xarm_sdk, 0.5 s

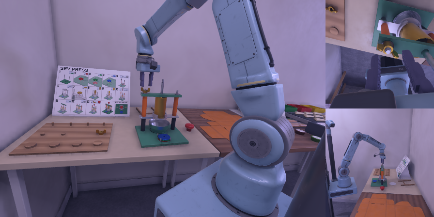R 534 46 249, -1 0 -100, 6 -100 0, 35. Base. Camera -34 405 351, 72 -62 -30, -62 -77 10
arm.set_servo_cartesian([534.1, 46.5, 248.5, -179.9, 0.5, 3.2])
arm.set_gripper_position(411)
base.move(0.0, 0.0, 0.0)

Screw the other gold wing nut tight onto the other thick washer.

arm.set_servo_cartesian([567.6, 105.2, 243.4, -179.9, 0.4, 24.5])
arm.set_gripper_position(328)
base.move(0.0, 0.1, 0.0)
